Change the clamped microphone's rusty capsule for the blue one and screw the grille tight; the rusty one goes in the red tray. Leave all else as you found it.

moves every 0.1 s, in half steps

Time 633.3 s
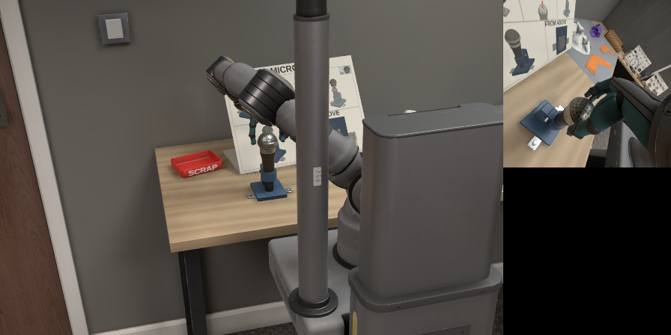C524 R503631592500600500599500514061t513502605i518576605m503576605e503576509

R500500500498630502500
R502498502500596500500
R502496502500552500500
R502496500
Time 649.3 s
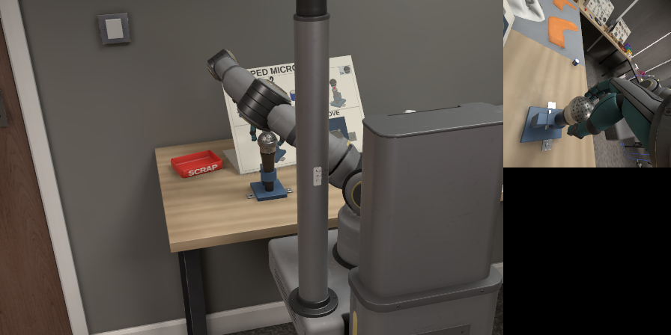C524 R503631592500600500593500462058t513504605i517574605m504574605e501585525

R502498502500498500500t500504500i500498500m500499500
R502498502500488500500t501514499i500493500m500497500
R502498500500474500500t502526495i500485498m500494498
R502498500500438500500t502533492i500479496m500490498e504464447
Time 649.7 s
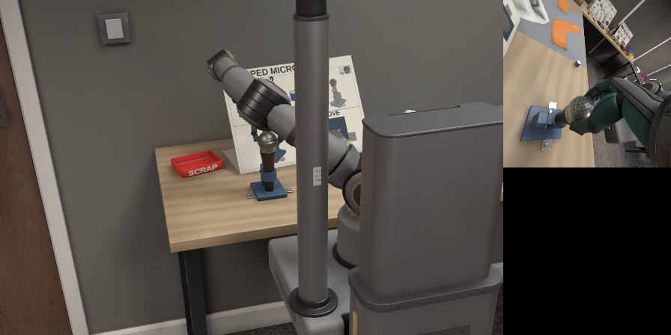C524 R502631592500600500595500468046t513510605i517568606m504569605e501585524

R504498499500404500500
R504498499500380500500t502535490i499476495m500487498
R504496499502374500500t503534490i499477495m500488498e552422401
R504496501502372500500t502532491i499479496m501490498
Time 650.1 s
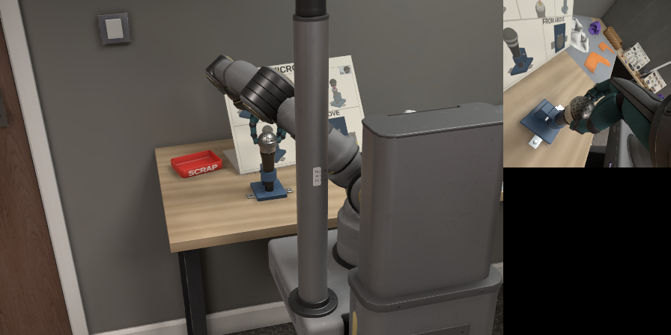C524 R502630592500600500595501530044t513510605i517567605m503567605e505574509

R504496501500370500500t501529493i500482496m501492498
R504496501500370500500t500526494i500485497m501493498e625418459
R504496501500372500500t500523496i500487498m500494499
R504496501502382500500t499520496i499489498m500495499
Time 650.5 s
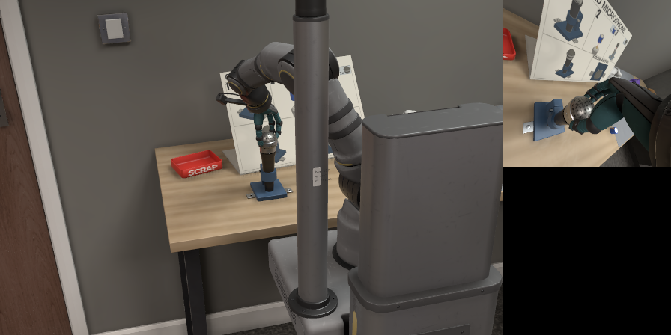C524 R503630592500600499546501589045t514510605i518567605m504567605e525560500

R502498500500392500500t499519497m500496499e626460515
R502500502500400500500t498517498i499490499
R502500502500404500500t498520497i500487499m500494499
R504498501500406502500t499524495i500484497m501492498
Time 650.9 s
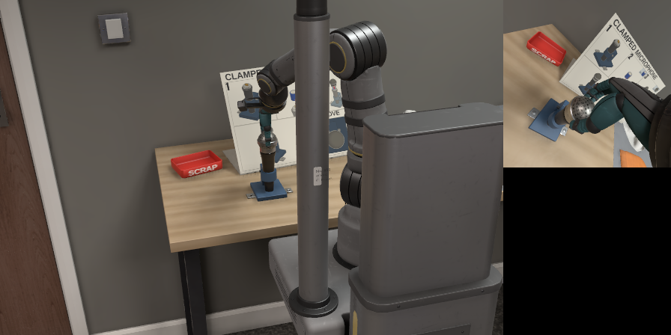C524 R502630592501600499484501599045t514511605i518569606m503568605e543554502

R505498503500408502500t500527494i499481497m501490498
R505498503500408500500t501528493i499480496
R503498504500408502500i499479496m500489498
R503498504500400502500
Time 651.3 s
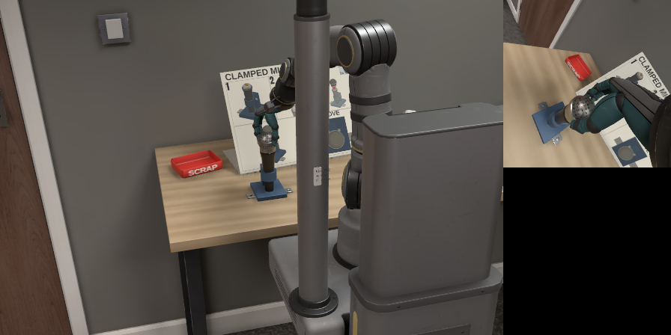C524 R503630592501600500434501576044t513512605i518569605m503568605e548554506

R503498504498386502500
R503498504500376502500t500526494i499481497m501490498
R503498504498370502500
R503496504498370502500t500524495i500483497m501492498
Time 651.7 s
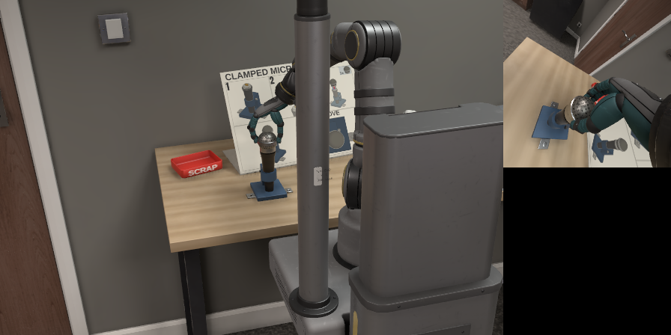C524 R503630592501600500401501514045t513511605i518568605m503568605e553557522

R503496504498370502500t500523495i500484497
R503496504500370502500
R502496502500370500500t500522496i499485498
R502496502500370500500m500493499
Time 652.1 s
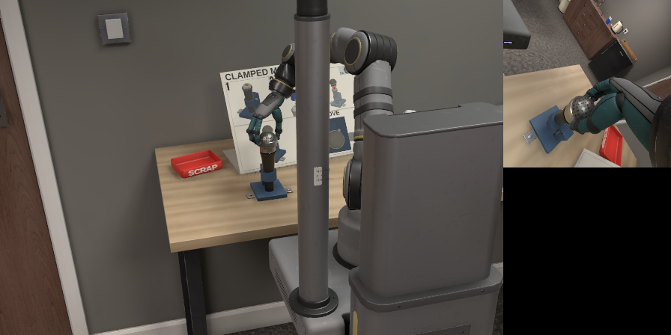C524 R503630592500600501420501440045t513511605i518568605m504568605e555568541

R502496502498372500500
R502494502498394500500t500523495
R502492502498426498500
R502492502500460498500t502525495i499483497m501491498
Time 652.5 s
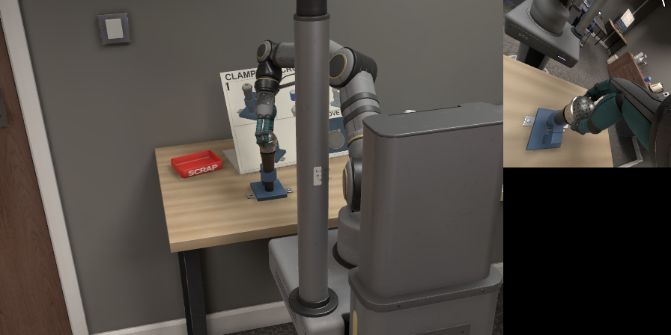C524 R503630592500600500474500403045t511511604i518568606m503568605e548579552

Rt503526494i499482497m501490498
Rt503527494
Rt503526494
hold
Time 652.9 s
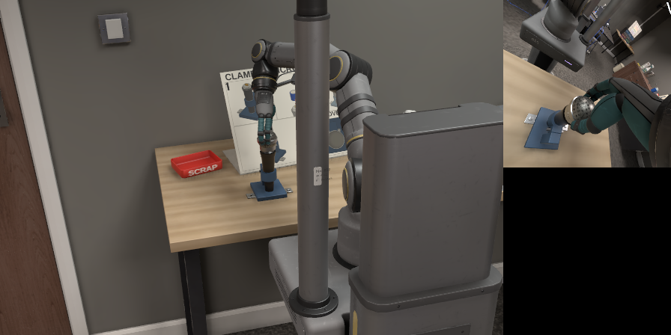C524 R503629592500600500481500402045t512511604i518568606m504568605e546580553

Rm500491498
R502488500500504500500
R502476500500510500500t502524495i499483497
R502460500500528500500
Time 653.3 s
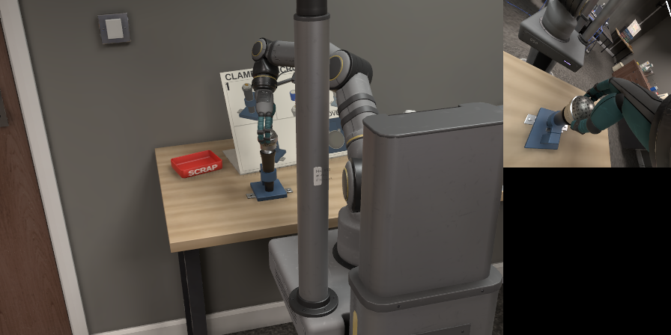C524 R503628592500600500479500402044t512511604i518568605m504568605e546579552

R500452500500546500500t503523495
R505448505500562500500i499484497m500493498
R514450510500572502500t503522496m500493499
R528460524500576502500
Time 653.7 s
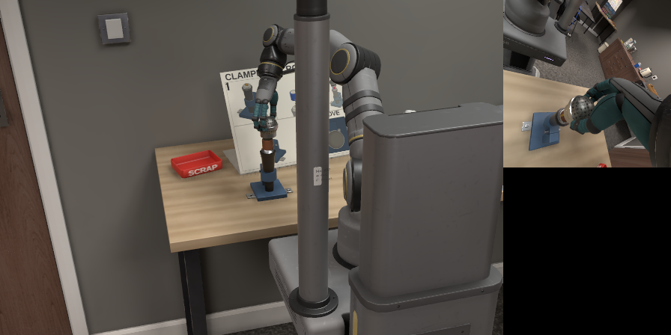C524 R503619593501600500449501414044t513511604i518568605m503567605e550574548

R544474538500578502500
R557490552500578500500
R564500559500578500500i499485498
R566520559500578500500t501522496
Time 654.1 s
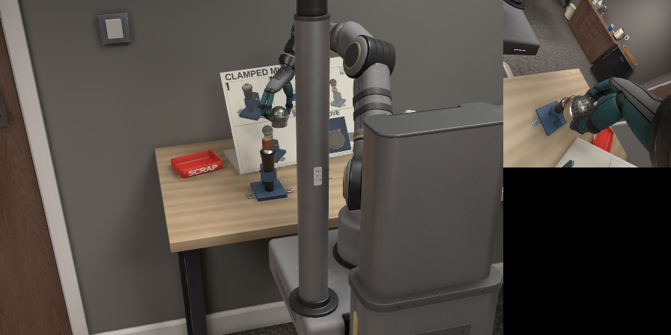C524 R512616601500600500415500447044t513511605i518568605m503567605e557570543

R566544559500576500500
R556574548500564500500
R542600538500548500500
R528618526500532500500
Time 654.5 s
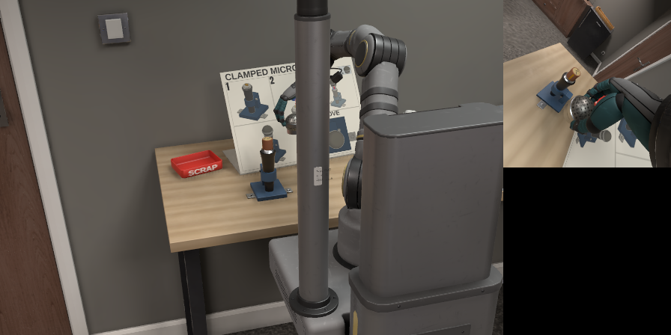C524 R522628610500600499401500485044t513511605i518568605m503567605e562569541

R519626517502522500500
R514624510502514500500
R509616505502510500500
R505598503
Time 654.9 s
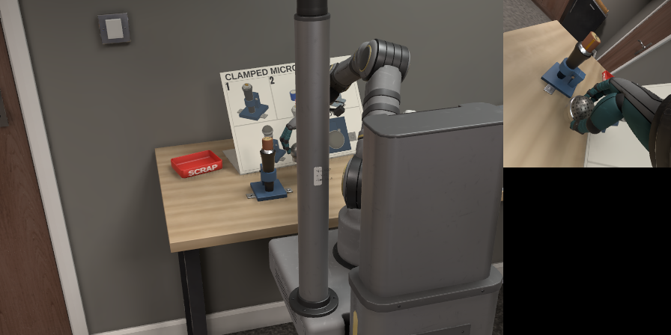C524 R524649612500600500400500496044t513511605i518568605m503567605e565573546

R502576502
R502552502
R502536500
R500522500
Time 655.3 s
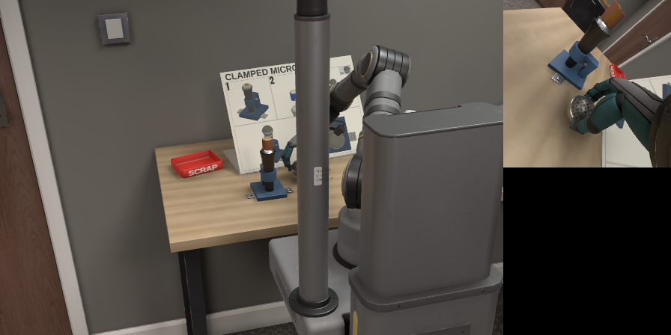C524 R525661613500600500400500498044t513511605i518568605m503567605e566577549

hold
hold
hold
Rt501515498i499490499m501496499
Rt500504500i500498500m500499500
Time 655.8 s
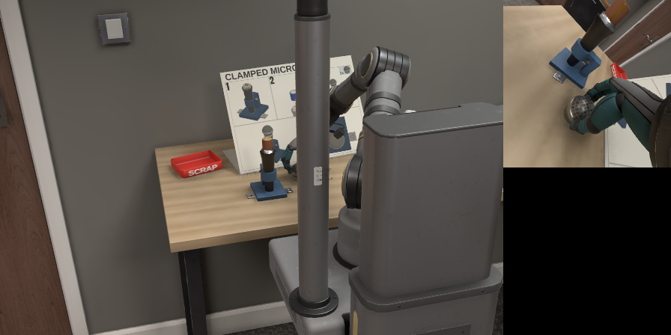C524 R525662613500600500400500497045t513510605i518568605m503567605e566578549

Rt500499500i500501500m500501500
Rt500499500i500502500m500501500
Rt500499500i500502500m500502500
R500494500t500498500i500502500m500503500
R500468500t500493500i500506500m500507500
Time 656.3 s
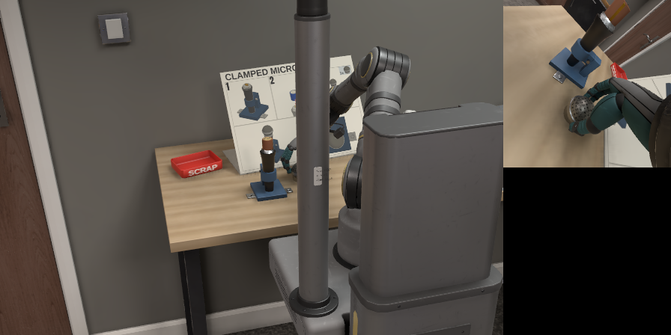C524 R525662613500600500400500497051t513507605i518571605m503571605e566578549

R500434498500506502500
R497402494505522503500t500496500i500503500
R492384489511544506500
R485378484514562510500
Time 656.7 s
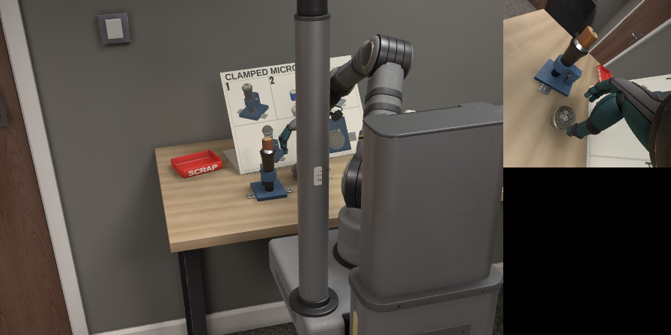C524 R524645612498600505401498514061t513502605i518576606m503576605e565569541

R483380480512572514500t500501500
R481388479508576515500
R476398475504578516500
R469414470498580514500
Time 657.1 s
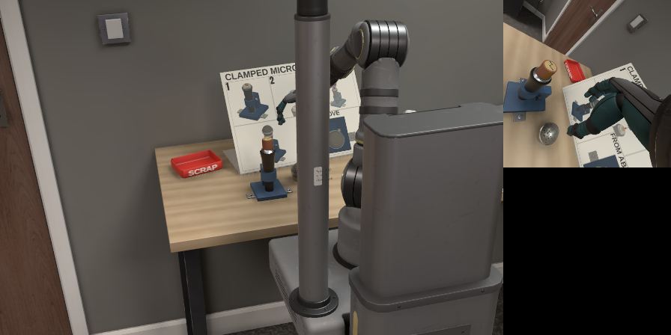C524 R520625608493599512418488556061t513503605i518576606m503576605e557557520

R460432464494580513500
R451454455498578514500
R445474448505576517500
R441498442514574524500
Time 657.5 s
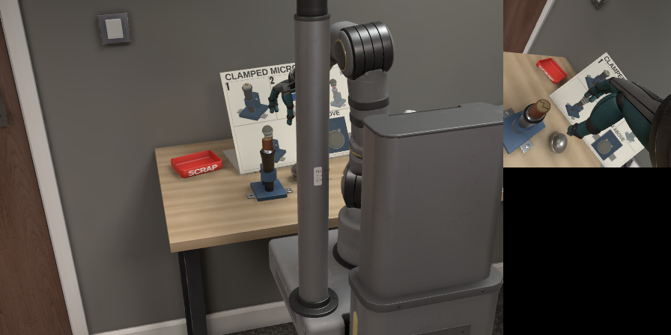C524 R511618600490598516455482587061t513503605i518576606m503576605e545554500

R443520442520570527500
R457548454517554522500
R473568470510536515500
R488570488
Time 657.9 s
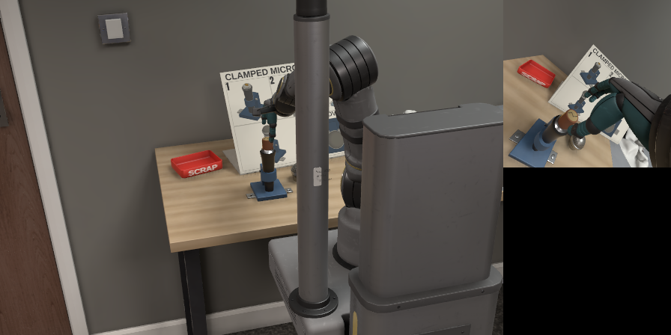C524 R503626592485595529486469594061t513503605i518576606m503576605e535558486

R495556497
R498532500
R500514500
hold
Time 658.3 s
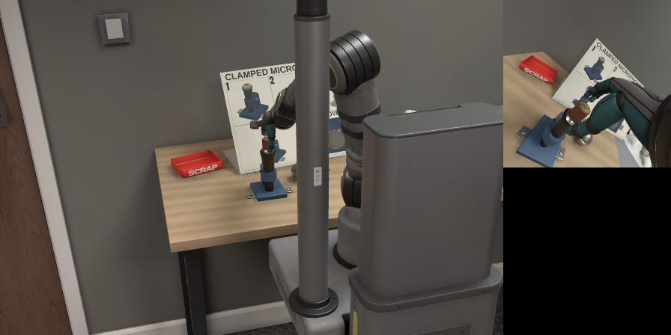C524 R503632592485595529487469594061t513503605i518576606m503576605e537556490

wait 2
Rt500504500i500496500m500495500
hold
Rt500504500i500496500m500495500
Rt500504500i500496500m500495500
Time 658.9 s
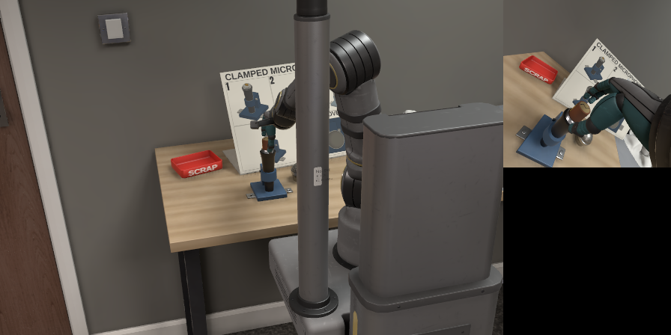C524 R503632592485595529487469594053t513506605i518572606m503571605e537556490

Rt500504500i500496500m500495500
Rt500504500i500495500m500495500
Rt500504500i500495500m500495500
Rt500504500i500495500m500495500
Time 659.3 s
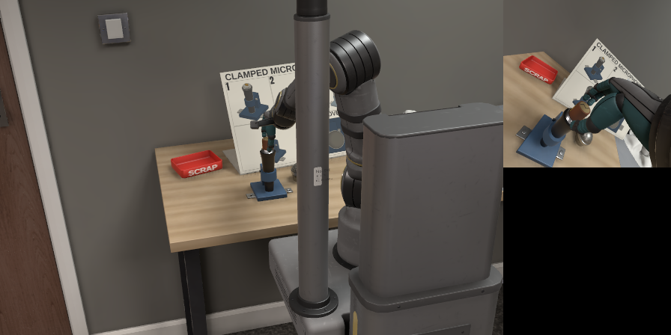C524 R503632592485595529487469594042t513511605i518566606m503565605e537556490

Rt500504500i500495500m500495500
Rt500504500i500494500m500495500
Rt500504500i500494500m500495500
Rt500505500i500494500m500495500
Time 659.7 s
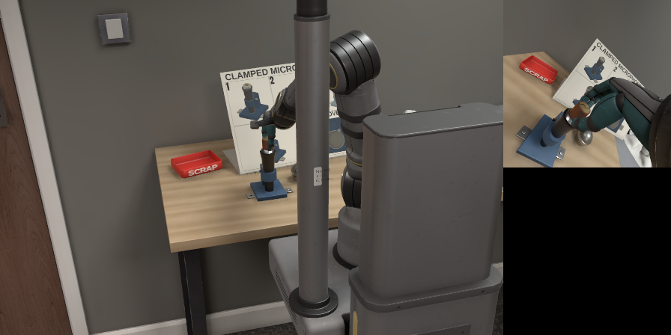C524 R503632592485595529487469594031t513515605i518559606m503559605e537556490

Rt500505500i500494500m500495500
Rt500505500i500494500m500494500
Rt500503500i500499500m500494500
Ri500496499m500499499
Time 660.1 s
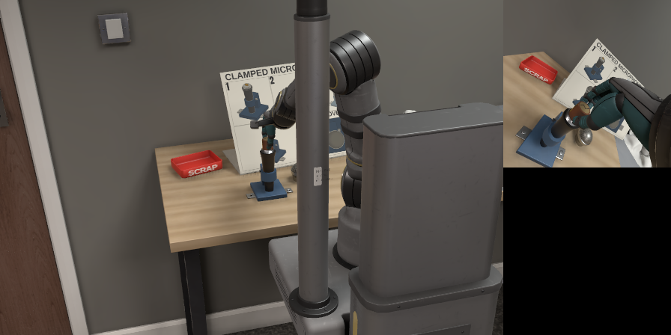C524 R503631592485595529487469594024t513519605i518556606m503553606e537556490

Rt500507498i500493498m500499498
Rt500512497i500490497m500497498
R502494502t501514497i499490497m500496499
R502480502i499490497
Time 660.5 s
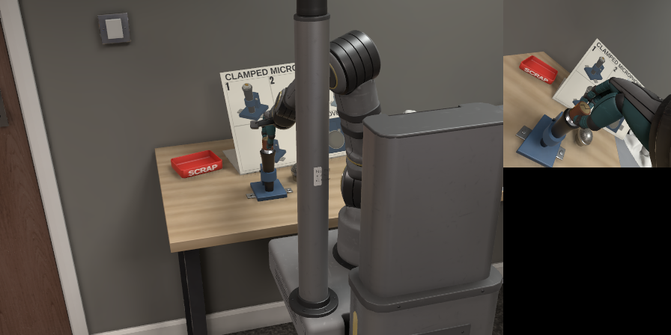C524 R503631592485595529487469594022t513520605i518555606m503553605e537556490

R491464509500502500500t501513497
R475450524
R450454546500504498500t501514496
R425470568499506496500i499490497m501496498
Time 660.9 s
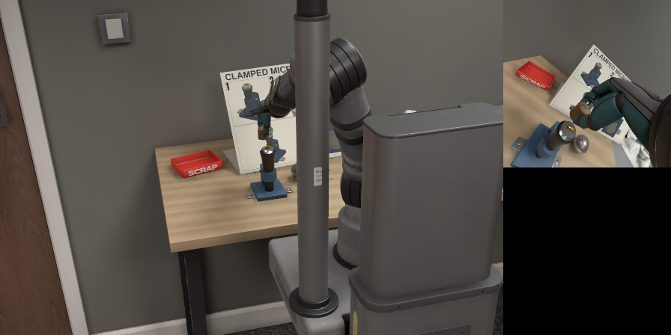C524 R499624595485595529488469594021t513520605i518555606m503553605e529560487

R407488583499506494500
R398500590499506494500i500489497
R397502593499506494500
R397504593501508494500
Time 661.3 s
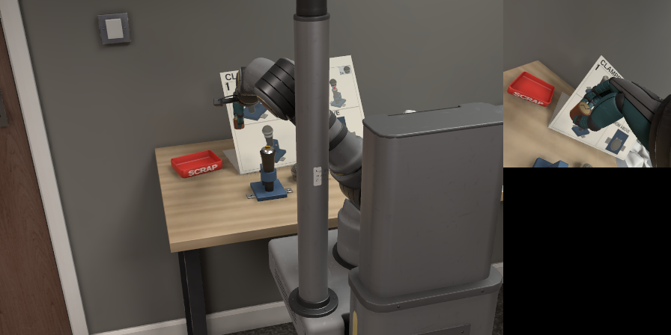C524 R482622610490595529491470595021t513520604i518554606m504553605e508570497

R398510590501508496500
R398522588501506496500
R404540586501506496500
R411562578501504496500t502515496
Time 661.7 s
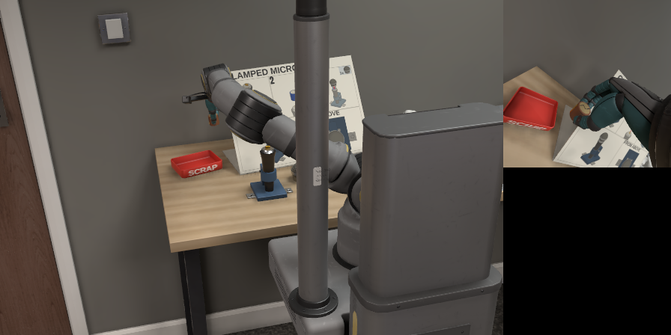C524 R464626625496596529494471596021t512520604i519554606m504552605e495588513

R423584568501504496500
R437602554
R452606542502502500500e506580566
R464594530e512558551
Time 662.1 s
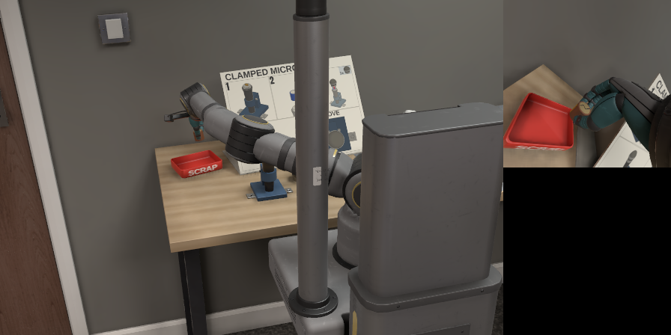C524 R453643636499596528496472596021t512520604i519554606m504553605e494605528

R477566520e512538537
R487534510t503515496e507520519
hold
R500500500500500500500
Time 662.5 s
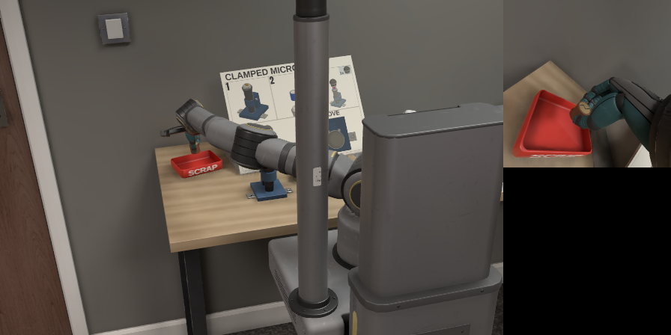C524 R450652638499596529496471596021t513520604i519554606m504552605e495610533

hold
hold
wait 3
R500496500
hold
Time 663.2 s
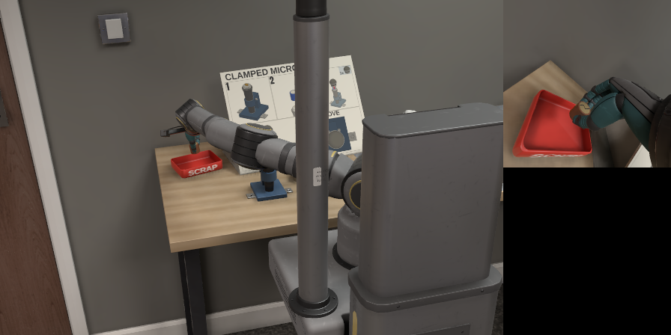C524 R450652638499596529496471596021t513520604i519554606m504552605e495610533

R502496500
hold
hold
hold
R503520504498498510500
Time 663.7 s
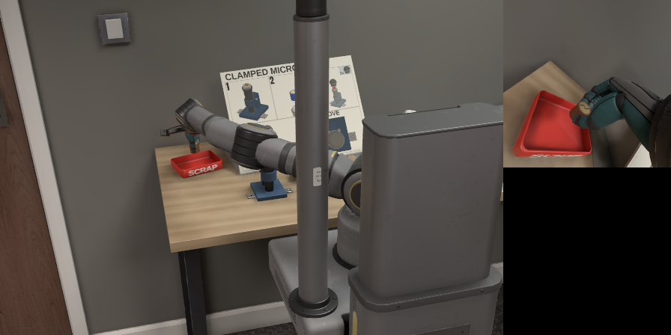C524 R450651638499596529496471596021t513520604i519554606m504552605e495610533

R505542507493498519500
R505556509493498521500
R505552507494498515500
R505542503
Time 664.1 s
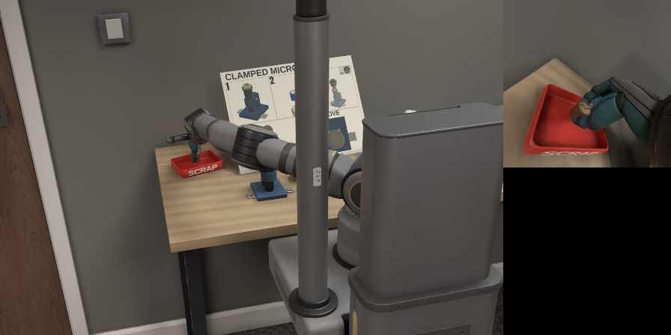C524 R450660639488596525498474597021t513520604i519554606m504552605e495611533

R504530501
R502518502
hold
hold
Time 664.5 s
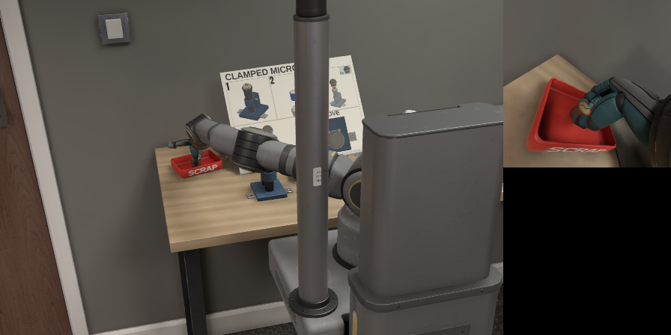C524 R450664639488596525498475597021t513520604i519554606m504552605e496613534

hold
Rt502512498i499492498m500498500
Rt501504499i499497499m500499500
Rt500499500i500501500m500501500
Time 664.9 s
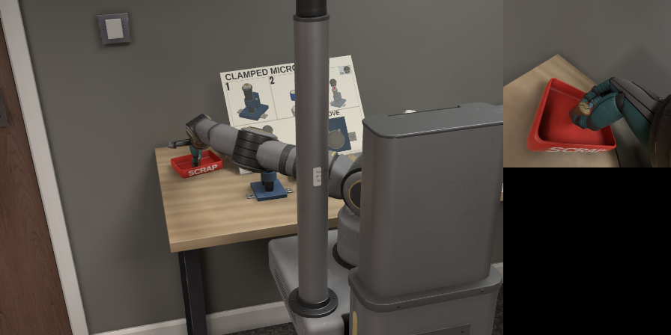C524 R450664639488596525498475597022t514519605i518555606m504553605e496613534

R502496500t500499500i500501500
R502484500t500499500i500502500m500502500
R504466499500500502500t500498500i500502500m500503500
R517436493503502504500t500495500i500507500m500507500
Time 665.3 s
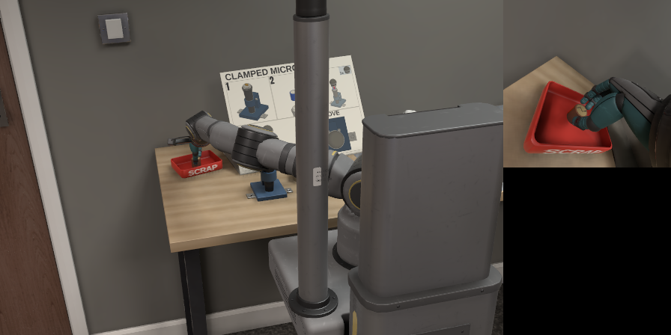C524 R450660639487596525498475597027t513517605i519557606m504556605e496612534

R532412487503506508500t500490500i500512500m500513500
R545392479505508509500i500511499m500513500
R553384478506510511500t499496500i499507499
R561382475505512509500
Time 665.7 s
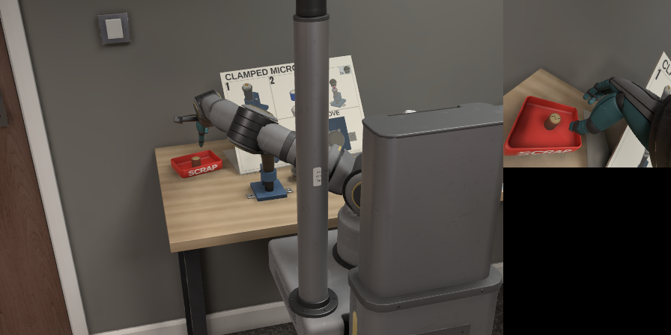C524 R457642636483594529504471596048t513509605i518569605m504569605e495598526

R570388471503514510500
R585402463501516508500
R599420459499520506500
R610442453497522505500
